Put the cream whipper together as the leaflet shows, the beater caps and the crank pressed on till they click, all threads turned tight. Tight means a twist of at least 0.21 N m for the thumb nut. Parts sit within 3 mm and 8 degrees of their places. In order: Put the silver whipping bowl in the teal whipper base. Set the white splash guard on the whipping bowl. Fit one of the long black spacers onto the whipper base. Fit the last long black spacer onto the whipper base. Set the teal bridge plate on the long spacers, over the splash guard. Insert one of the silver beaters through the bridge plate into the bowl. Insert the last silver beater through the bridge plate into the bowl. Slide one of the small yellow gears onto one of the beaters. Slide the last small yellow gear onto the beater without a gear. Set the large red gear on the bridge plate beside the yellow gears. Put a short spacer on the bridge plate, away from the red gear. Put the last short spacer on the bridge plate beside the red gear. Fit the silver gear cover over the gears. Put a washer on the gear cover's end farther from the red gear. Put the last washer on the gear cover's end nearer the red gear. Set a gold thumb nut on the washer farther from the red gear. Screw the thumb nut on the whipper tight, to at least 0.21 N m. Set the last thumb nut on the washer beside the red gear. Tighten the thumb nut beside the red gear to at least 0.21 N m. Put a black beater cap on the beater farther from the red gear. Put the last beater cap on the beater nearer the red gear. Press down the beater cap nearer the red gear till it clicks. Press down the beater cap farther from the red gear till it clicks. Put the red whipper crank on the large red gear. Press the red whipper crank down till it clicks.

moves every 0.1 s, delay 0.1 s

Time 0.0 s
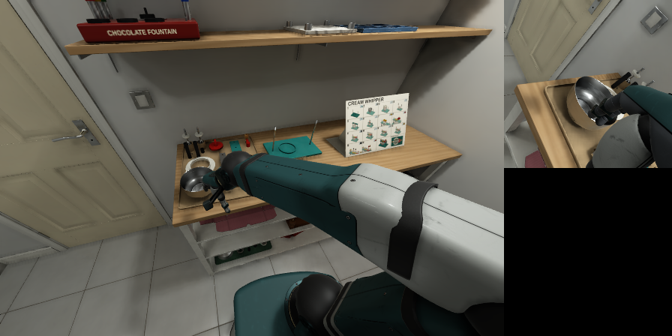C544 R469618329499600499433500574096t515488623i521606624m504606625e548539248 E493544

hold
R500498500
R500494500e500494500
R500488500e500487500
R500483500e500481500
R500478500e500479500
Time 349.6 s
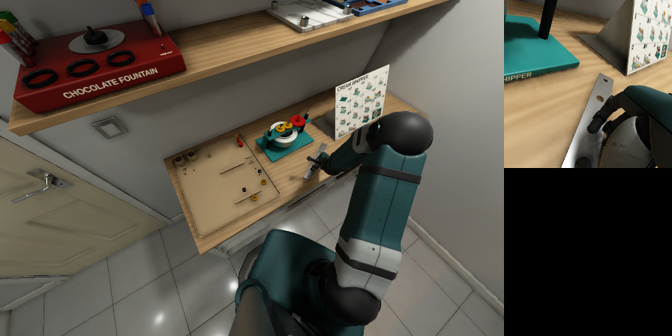C560 R583697367478596516560501580021t515523606i518572608m506545563e570566301 E527559

Rt499497500
Rt499497500i500503500
R500500500
R500494500t499497501i499503501
R500487499
R500483499t500499500i499500500m500499502
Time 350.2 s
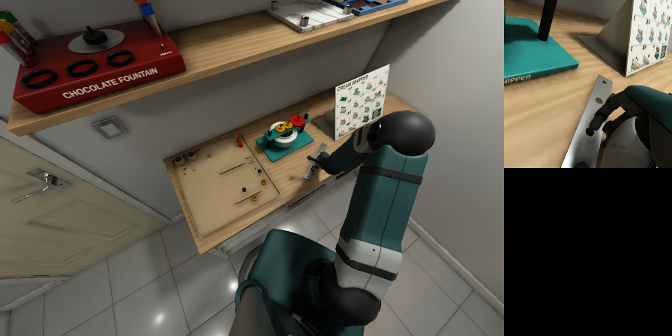C560 R583696367478596516560501580027t513519606i518576608m506545563e570566301 E527559

R500483500t502501500i499499499m500499506
R500489501m500499508
Rt502501500i499499500m500499507
Rm500500505
R500500500t501500500i500499500m500500503
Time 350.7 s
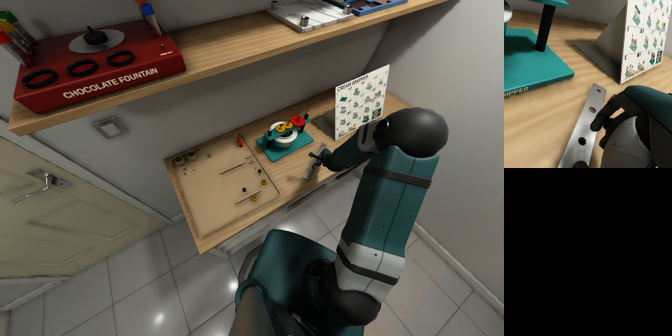C560 R583690367478596516560501580025t515519606i516576608m506543571e569561297 E527559

Rm500501502
Rt514505502i500507503m500500507
Rt538525501i501532507m498511533
Rt549546491i504550502m497555551
Rt538561476i508552489m498599528
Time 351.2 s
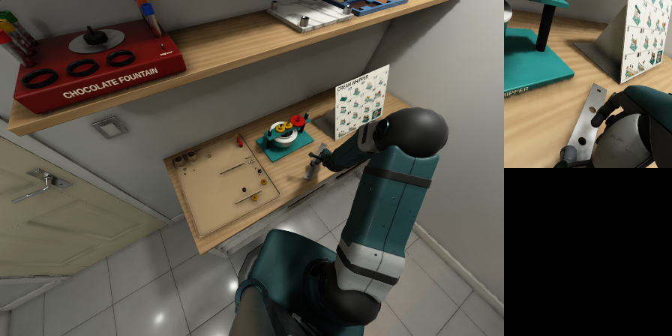C560 R583690367478596516560501580024t542531610i516595615m505546595e569561297 E527559

Rt509561466i508533487m500597494
Rt490544473i507515490
Ri504506495m501513491
Rt492505498i498494506m500493506
Rt495487510i491464523m499452521
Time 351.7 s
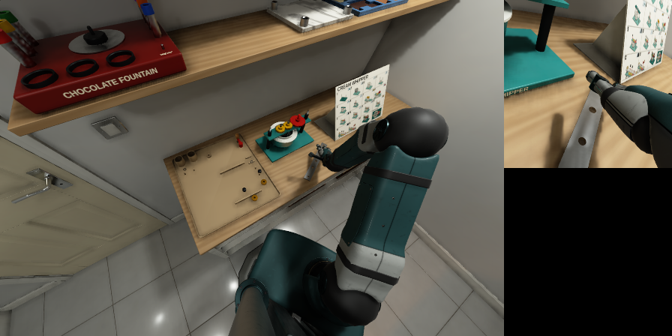C560 R583690367478596516560501580027t560602574i526639601m504648607e569561297 E527559

Rt489471514i491430527m500411500
Rt478459509i496419514m502411467
Rt468455496i499446502m503444452
Rt476468495i500476497m502482467
Rt485482495
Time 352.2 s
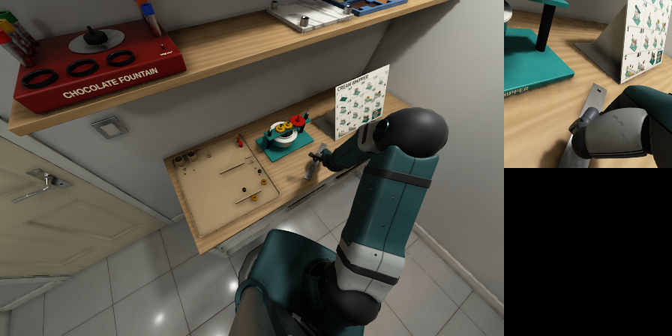C560 R583690367478596516560501580000t532556585i517554626m506545584e569561297 E527559

Rm500499494
R499500498500499500500i500497499m500500496
R496497489498495497500t499498499i500495499
R493495480497491494500
R491494476496488492500t499499499
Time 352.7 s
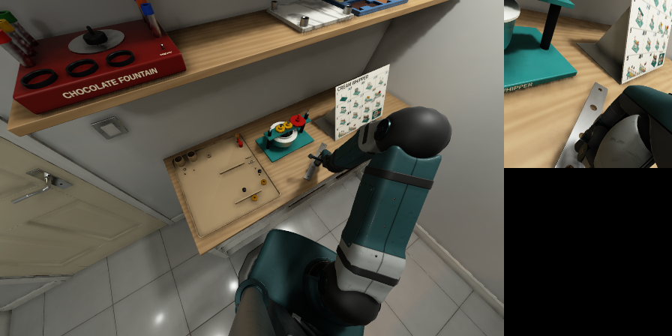C560 R582689364481597513556500583000t522545581i517550625m506544574e568560296 E527559

R490494476496486491500
R490495477496485490500
R490495477496486491500
R491495477496488492500
R492495479496490494500
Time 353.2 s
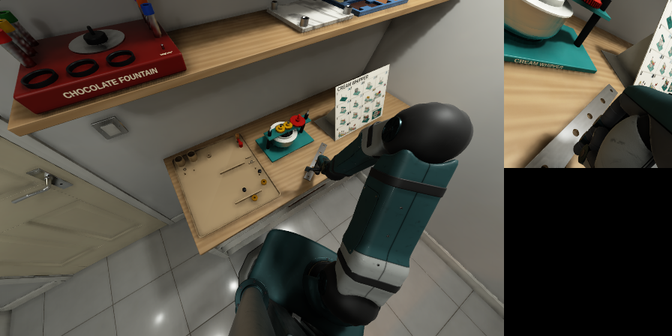C560 R577686351496600503533498594000t521544580i517547624m506544574e566553290 E527559

R495497487498494496500
hold
hold
hold
R503507499499501500500
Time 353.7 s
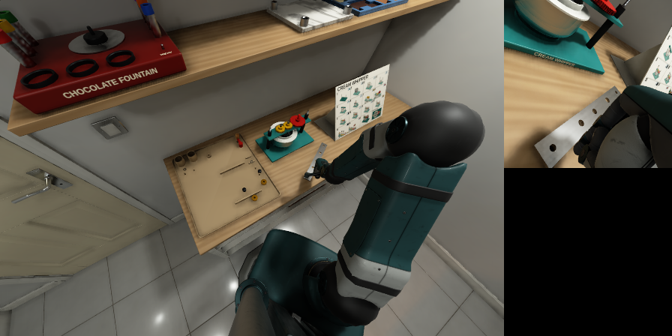C560 R576686346500600501526499597000t521544580i517547624m506544574e564550288 E527559

R506515498499502500500
R507518499
R505517499500501500500
R501512500
R497507502
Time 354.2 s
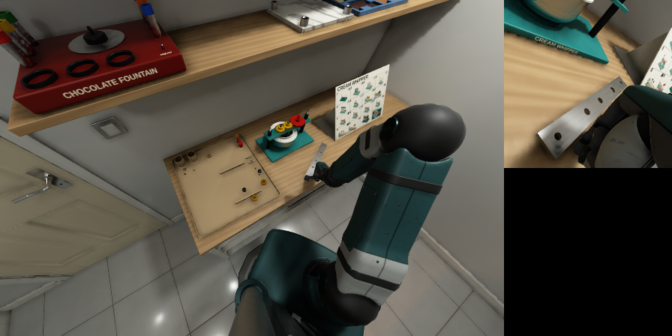C560 R578693346500600500528500596000t521544580i517547624m506544574e567555292 E527559

R492503505500498500500
R488501507500496500500
R484500509500495500500
R481500511500495500500
R480500513500495500500i500502501
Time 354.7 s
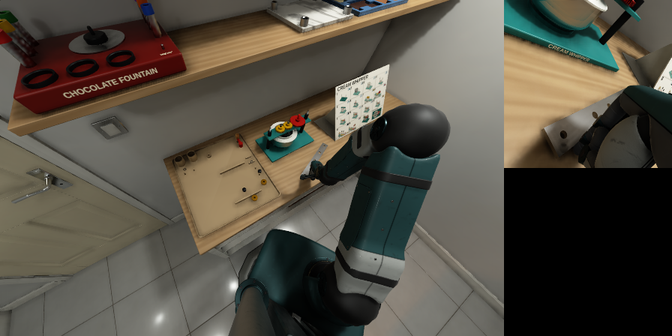C560 R573694349500600500522500597000t521544580i517546624m506544574e564557295 E527559

R481500514500495500500
R481500515500495500500
R482500515500496500500
R483500515500496500500i499502501
R484500515500496500500
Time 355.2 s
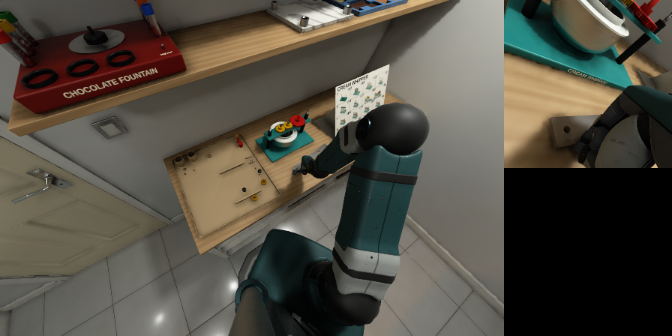C560 R563694357500600500514500599000t521544580i518547624m506544574e559559297 E527559

R487500513
R492500510501498500500
R495500506501499500500
Ri500501500
hold
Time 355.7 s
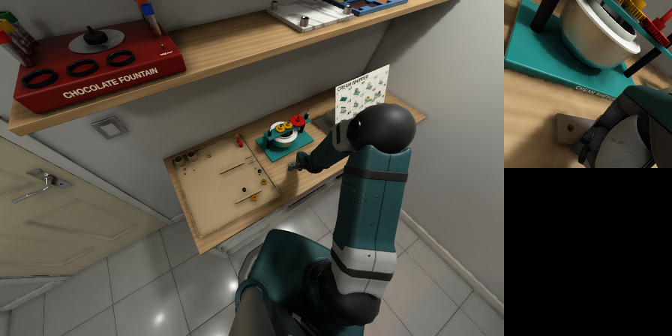C560 R558694362500600500509500600000t521544580i517547624m506544574e556560299 E527559

hold
R498500504500499500500
R495500508i500502501
R494500509500499500500
R494500508500499500500
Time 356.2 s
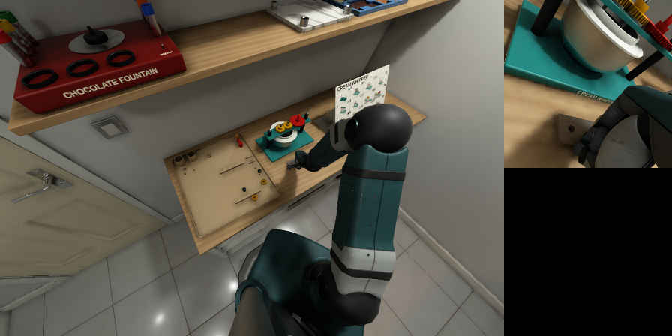C560 R557694364500600500508500600000t521544580i518546624m506544574e556561300 E527559

R496500505500499500500i499502501
hold
hold
hold
R500493500
R500486500
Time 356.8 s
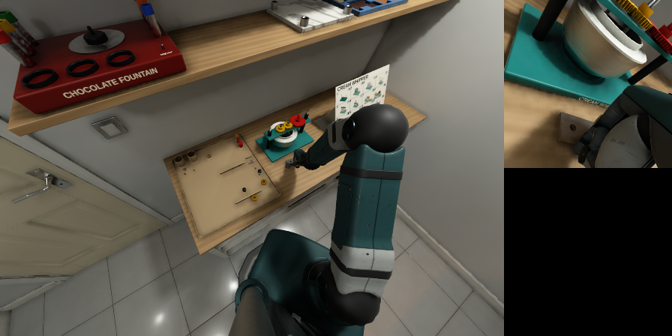C560 R556694366500600500507500600000t521544580i517547624m506544574e555561300 E527559

R500482499
R501483500
R501489501
hold
hold
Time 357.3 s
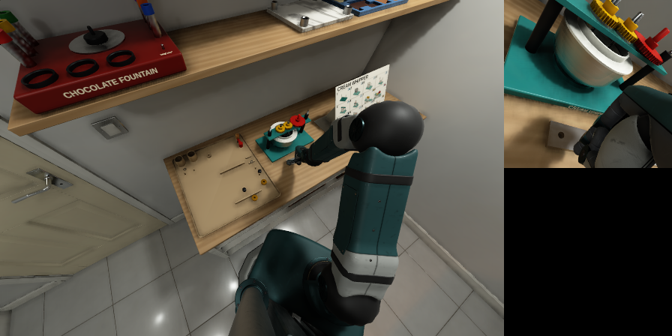C560 R556687366500600500507500600000t521544580i517547624m506544574e555556296 E527559

hold
Rt500500502i499504501
Rt499499517i498518504
Rt497482538i497539504
Rt495454541i498550500
Rt496449526i500543496
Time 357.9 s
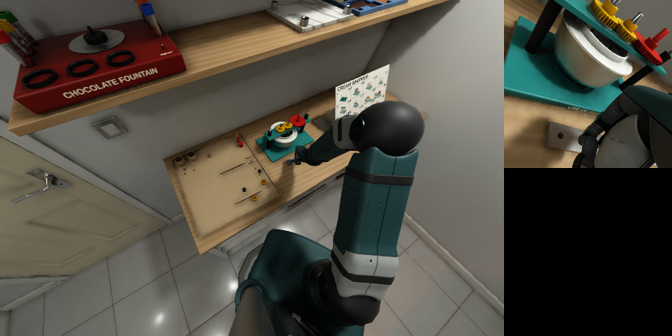C560 R556687366500600500507500600006t519537608i515572629m506544574e555556296 E527559

Rt498461506
Rt499482498
Rt499492498
hold
hold
R486496492500497500500t500512501i500489501
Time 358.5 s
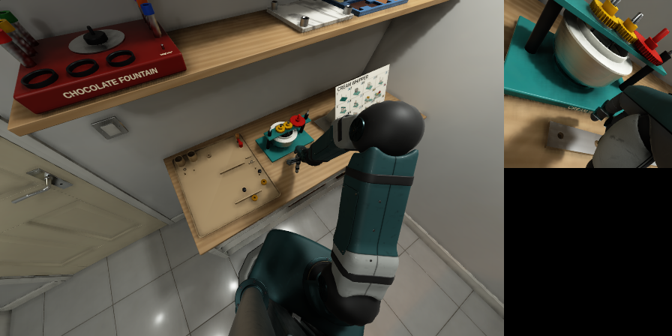C560 R556687366500600500507500600071t515488623i515605624m506544574e555556296 E527559

R472492483500494500500t500512501
R463488477500492500500t500513501i499487500
R458487476500491500500t500509496i499487489
R455487475500489500500t500511490i500486484
R454487474499489500500t501513483i502489484
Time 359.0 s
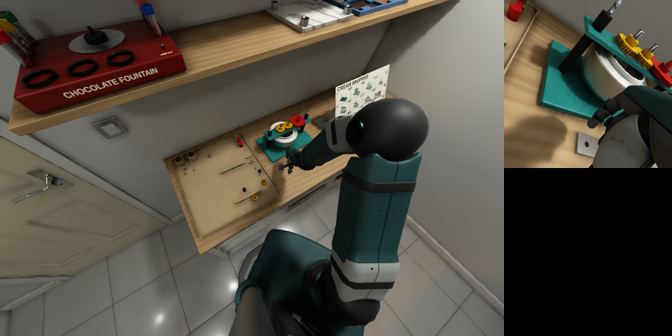C560 R542682357500600500496500600048t515503624i515588623m506544574e548551290 E527559

R453487474499489500500i501497493
R453487474500488501500t500504492i500498497
R453487473500488501500t499501500
R453487473499488500500t500505500i501494498m500500498
R453487474499487500500t500501499i500500499m501500500
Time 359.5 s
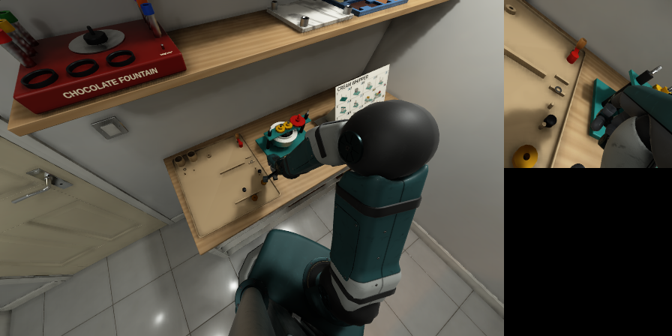C560 R519675344500600501475500597030t516516608i516577608m506544574e539544279 E527559

R455488475500488501500i500501500m500500501
R458489476500489501500m500500501
R463490479499490500500
R469491482499491500500
R474493485500493501500
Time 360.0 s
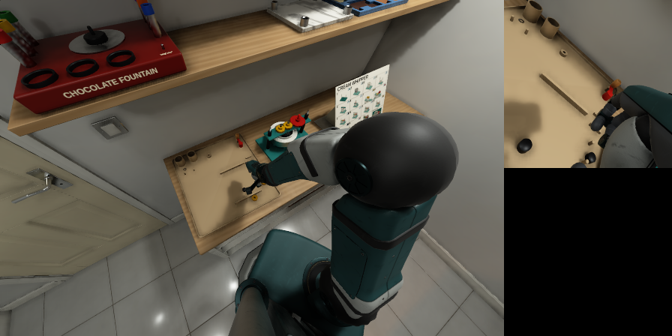C560 R498669331501600500455500589028t516517607i516576607m506544574e533540269 E527559

R484496491500496501500
hold
hold
hold
R499500499
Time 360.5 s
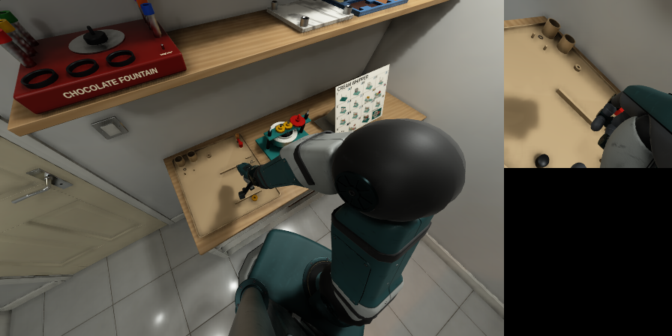C560 R491667328500600500449500586028t516517607i516576607m506544574e531539266 E527559

hold
hold
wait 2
B500500497
B500500488
B500500473
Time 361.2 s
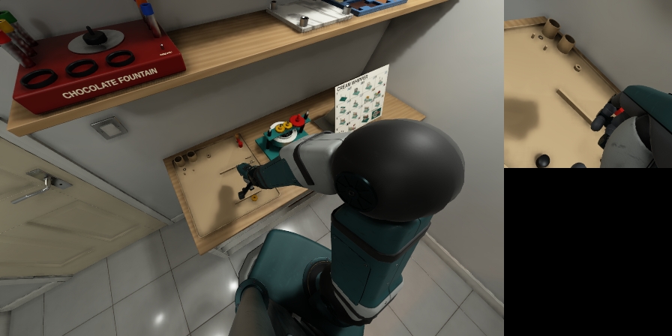C560 R490667327500600500449500586028t516517607i516576607m506544574e531539266 E527559

B500500459
B500500447
R501500500 B500500437
B500500430
B500500426
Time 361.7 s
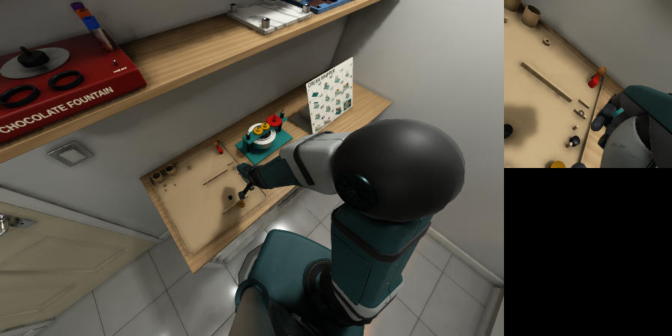C560 R491667327500600500449500586028t516517607i516576607m506544574e530539266 E527559

B500500425
B500500428
B500500432
B500500440
B500500450
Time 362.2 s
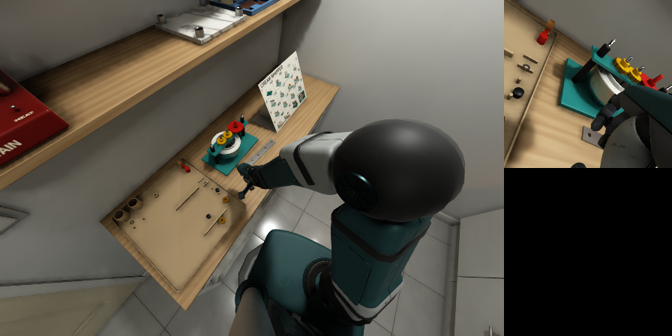C560 R491667327500600500449500586028t516517607i516576607m506544574e530539266 E527559

B500500463
B500500476
R500499500 B501500490
R499499499 B506500498
B515500501
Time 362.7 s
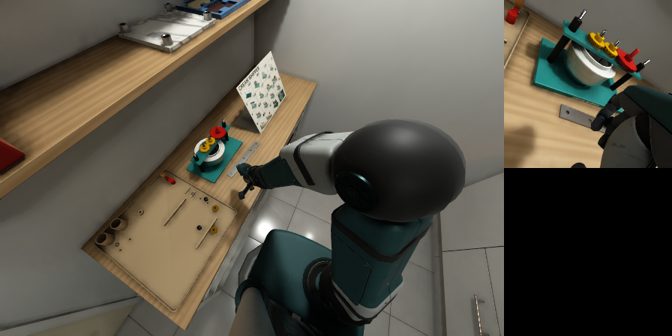C560 R490667327500600500449500586028t516517607i516576607m506544574e531539266 E527559

B527500501
B538500501
R501501502 B547500500
B554500500
B560500500
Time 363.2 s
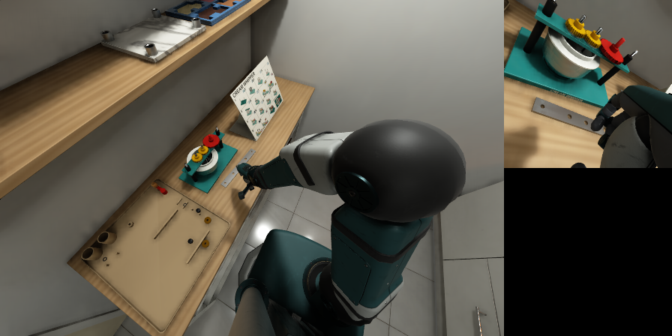C560 R490667327500600500449500586028t516517607i516576607m506544574e530539264 E527559

B565500500
B568500500
B568500500
B566500500
B562500500
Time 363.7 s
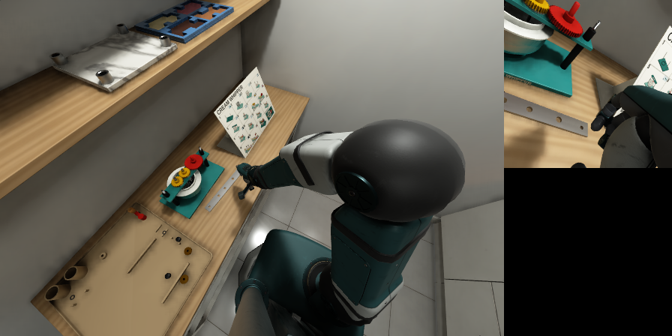C560 R490667327500600500449500586028t516517607i516576607m506544574e530539263 E527559

B557500500
B549500500
B540500500
B529500500
B519500500
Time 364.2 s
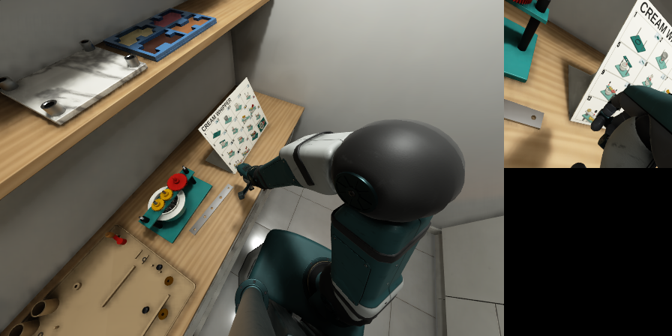C560 R490667327500600500449500586028t516517607i516576607m506544574e530539264 E527559

hold
hold
hold
hold
hold
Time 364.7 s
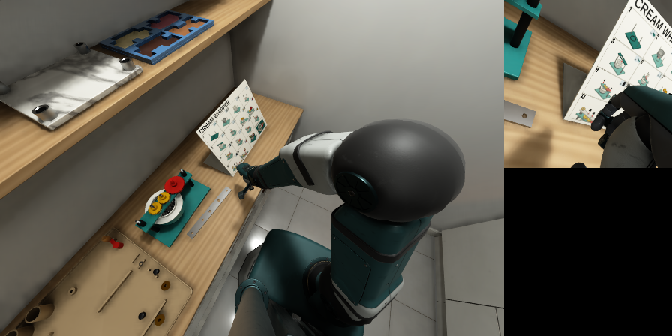C560 R490667327500600500449500586028t516517607i516576607m506544574e532539266 E527559

hold
hold
hold
hold
E507500
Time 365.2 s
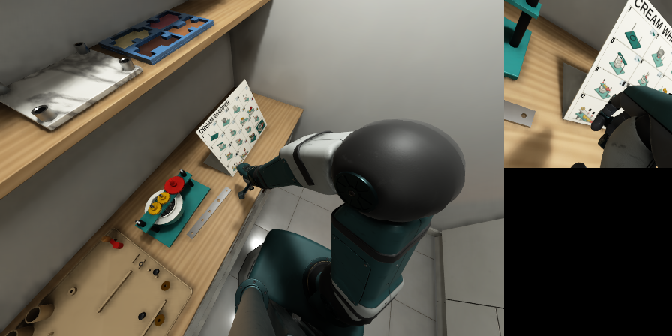C560 R490667327500600500449500586028t516517607i516576607m506544574e531539266 E527559

E526502
E555503
E587505
E617506
E639507
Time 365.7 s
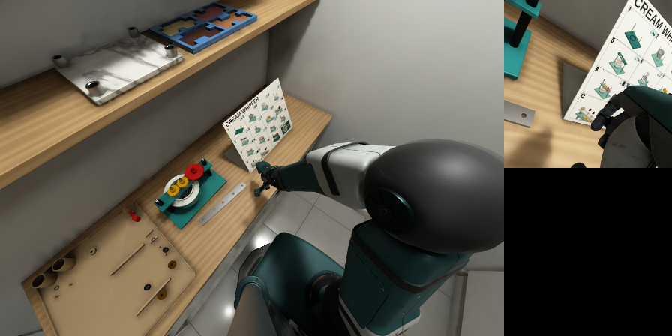C560 R515667326500600500472500596028t516517607i516576607m506544574e540538257 E542560

E653508
E657508
E651508
E635507
E610506
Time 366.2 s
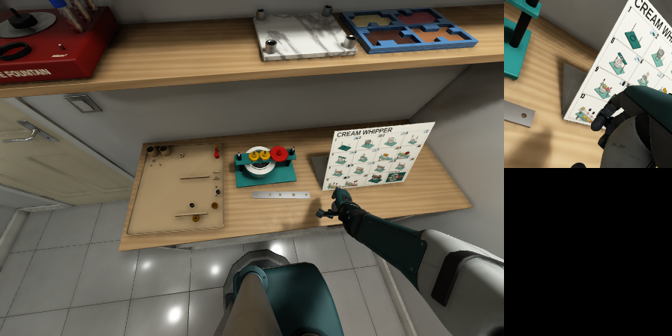C563 R580666285500600500549500587028t516517607i516576607m506544574e548538219 E588562

E578504
E545502
hold
hold
hold
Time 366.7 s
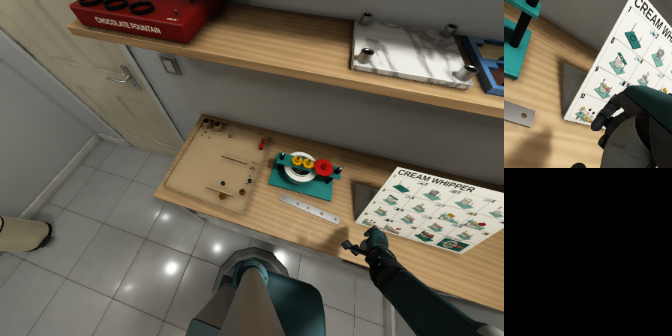C564 R594666254500600500576500565028t516517607i516576607m506544574e541537203 E607563

hold
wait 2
R491506510500496500500
R482513521500493500500
R475517530500490500500
R471519534500489500500
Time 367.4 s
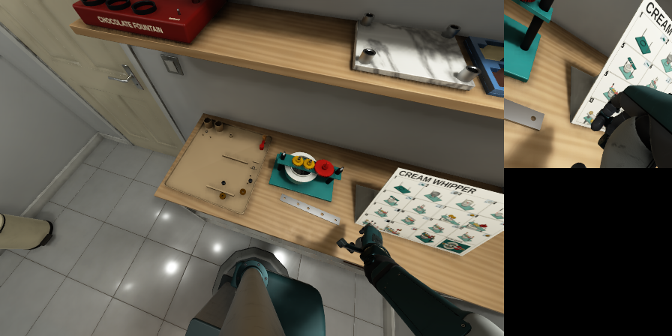C564 R591668258500600500572500569028t516517607i516576607m506544574e542539206 E607563

R469520535500488500500
R468521536501488500500
R468521536501489500500
R469520534501490501500
R472517531501491500500
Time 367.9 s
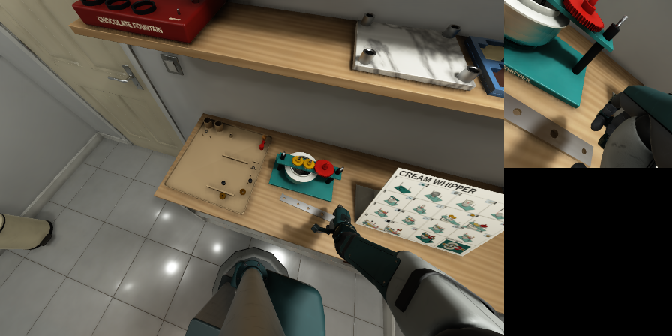C564 R576679275500600500556500583028t516517607i516577607m506544574e542546220 E607563

R474515527500492500500
R478513523500493500500
R483510518501495500500
R490505511
R495502504
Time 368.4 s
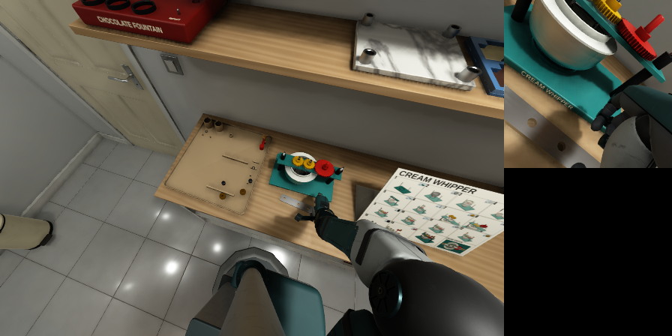C564 R564687288500600500544500590028t516517607i516577607m506544574e540553231 E607563

R498500501500500500500
hold
hold
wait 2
R500499499
R501499499
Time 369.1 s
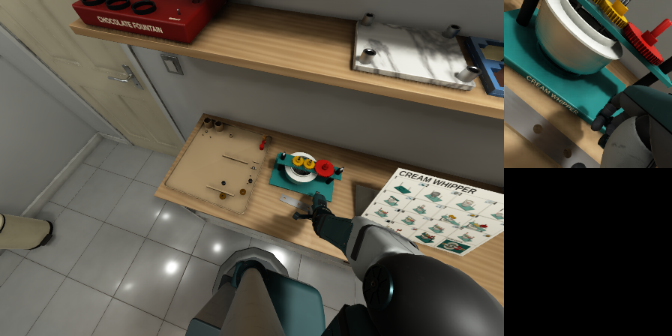C564 R563687290500600500544500590028t516517607i516577607m506544574e539553232 E607563

hold
hold
hold
R500509500500499500500
R500518500499499499500
R500521501499498499500
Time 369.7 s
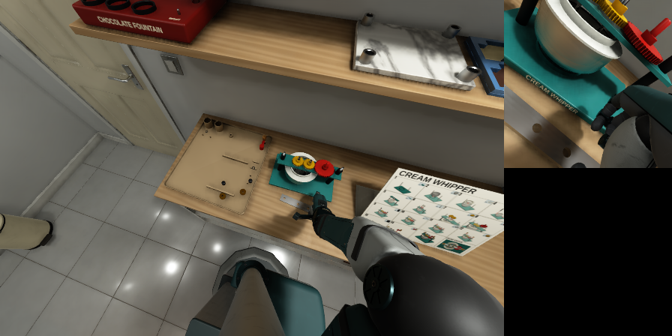C564 R563689290500600500543500590028t516517607i516577607m506544574e540554233 E607563

R500518501
R500513500500499499500
R500509499
R500505500
hold
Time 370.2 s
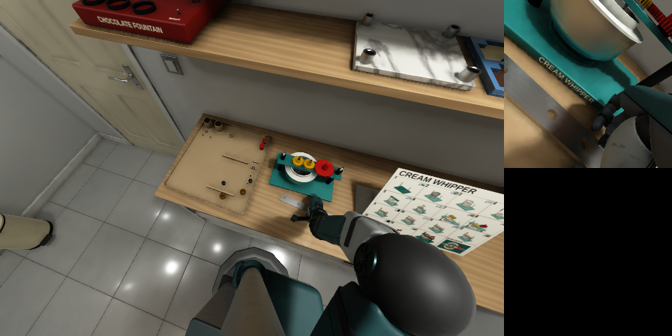C564 R564697290502600499541500591028t516517607i516576607m506544574e542560238 E607563

hold
Rt502513500i501489501
hold
Ri501488501
Rt500499499i500499499
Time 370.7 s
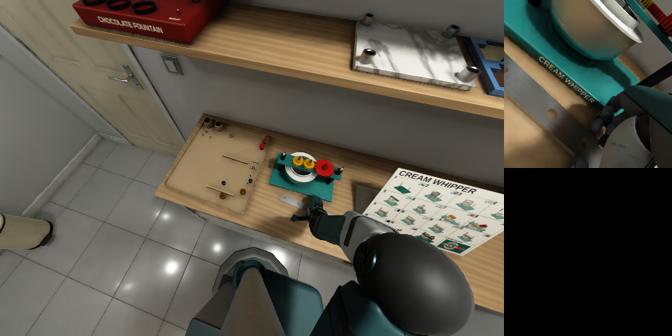C564 R564697290502600499541500591017t517524607i517569607m506544574e542560238 E607563

Rt500504497i501493496m500500497
Rt500511495i502488493
Rt501513495i503486494m500500497
Rt501516495i503483494m500500497
Rt501516494i503483493m500500497
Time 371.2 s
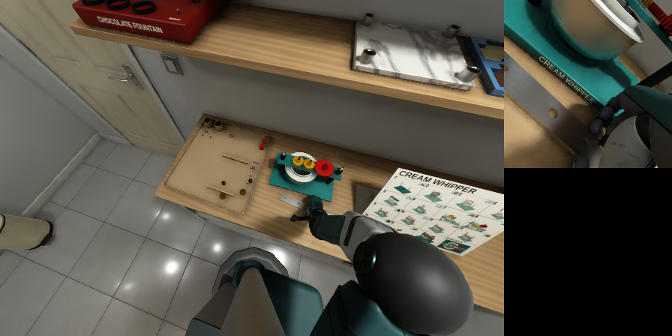C564 R564697290502600499541500591017t517524606i517569607m506544572e542561238 E607563

Rm500500497
Rt501517494m500500497
hold
Rm500500497
hold
Rm500500497
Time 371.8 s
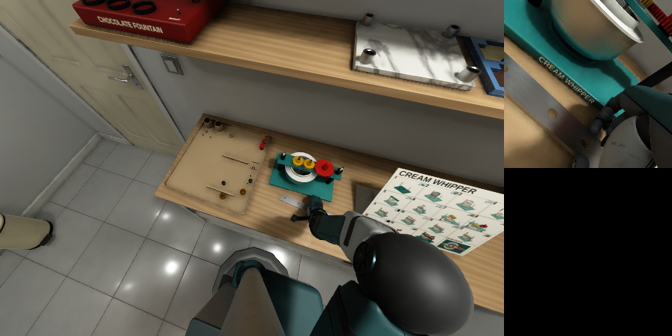C564 R564697290502600499541500591017t517524607i517569607m506544566e542561238 E607563

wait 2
R500501499m500501499
R500499499
R500496499
R500493499
R500491499
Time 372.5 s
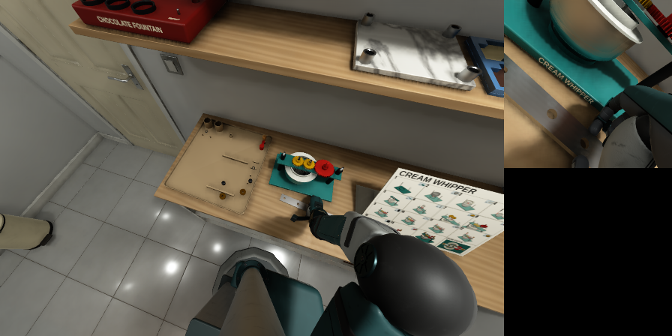C564 R563696290502600499541500591018t517524607i517568607m506545563e542560238 E607563

R500491500
R500491500
R499490500
R499484500
R500476502
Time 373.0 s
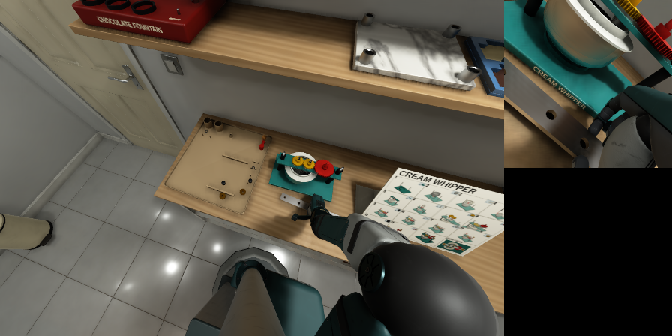C564 R563691290502600499541500591018t517524607i517568607m506545563e541556235 E607563

R500467506500499500500
R499461511
R499459517500498500500
R498461523500498500500
R497465529500497500500
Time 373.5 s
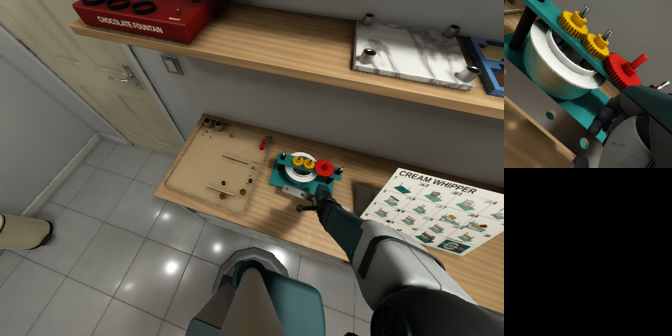C564 R563673296502600499539500592018t517524607i517568607m506545563e535546226 E607563

R497468533500497500500
R497470535500497500500
R497471537500497500500
R497472537500497500500
R497473536500497500500
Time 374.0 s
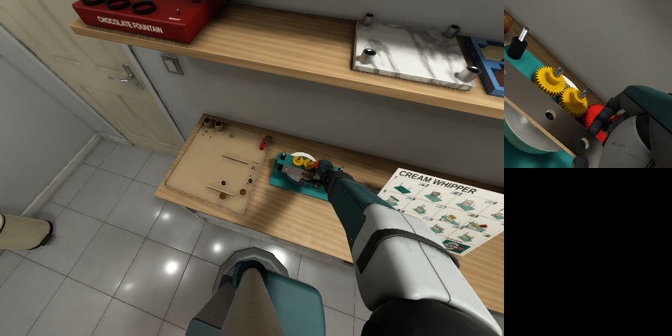C564 R562656314502600499534500594018t517524607i517568607m506545563e531544224 E607563

R497475533501498500500
R497479530501498500500
R497492522
R498505515
R499507507
